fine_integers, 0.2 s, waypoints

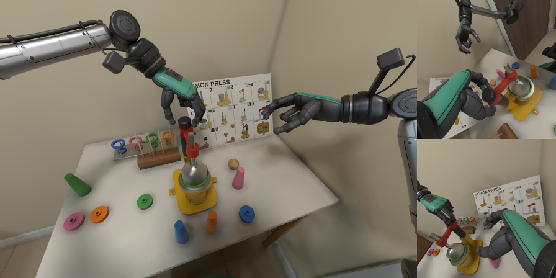R 452 -200 293, -6 83 -56, 100 7 -1, 53, tips 15 13 125, 23 80 125, 6 80 125, -10 40 66, -21 39 59. L 495 32 273, -1 2 -100, 9 100 2, 45, tips 15 -17 124, 24 -77 125, 6 -77 125, -10 -40 63, -22 -40 56. Base. Camera 152 -6 522, 73 -7 -68, -8 -100 1
45218,-19965,29262,-15660,-16700,-8296,5257,1497,1275,12454,2335,8040,12530,643,8025,12497,-971,3992,6609,-2143,3938,5925,49515,3244,27306,-1447,-31229,-370,4532,1546,-1668,12431,2405,-7699,12544,640,-7701,12544,-963,-3974,6348,-2202,-3993,5564,0,0,0

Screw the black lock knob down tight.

45167,-20013,29255,-15718,-16681,-8393,5240,1509,1207,12451,2431,7962,12524,639,8029,12494,-973,3995,6622,-2086,3964,5843,49420,3194,27397,11555,-29091,-173,4571,1528,-1677,12431,2403,-7727,12541,545,-7746,12539,-961,-4045,6615,-2181,-3967,5888,-64,-25,-1
